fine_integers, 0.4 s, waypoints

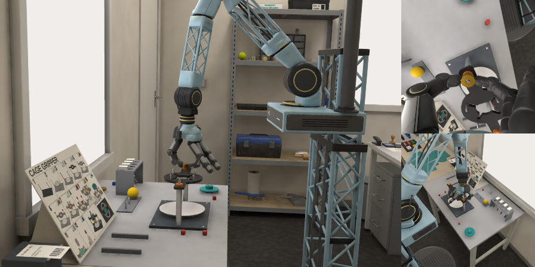R 518 79 158, 0 -1 -100, -85 53 -1, 26, tips 0 -26 158, 30 125 157, 0 23 160, -30 125 157. Base. Camera 515 1873 574, -3 -99 -15, -100 2 3
51768,7920,15784,15237,-27469,137,2561,0,-2568,15830,3034,12470,15704,0,2323,16034,-3034,12501,15675,0,0,0

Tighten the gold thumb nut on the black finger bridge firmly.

51791,7929,15776,15221,-27477,135,765,0,-1085,14993,3034,11543,16529,0,-345,14495,-3034,11559,16515,1,0,-3
